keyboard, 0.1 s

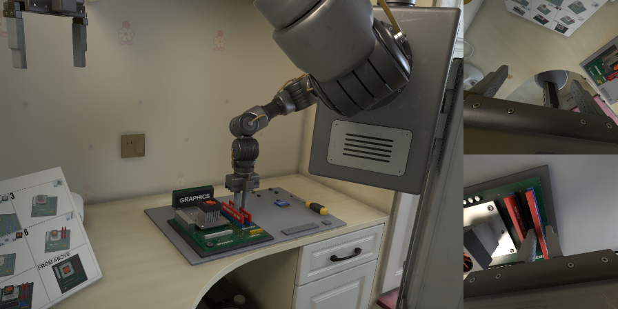R 67 528 1207, 0 100 0, 85 0 53, 19. L -300 44 662, 0 100 0, 41 0 91, 110. Base. Camera 1351, 2 27 96, 100 -7 0

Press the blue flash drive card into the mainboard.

R> r6
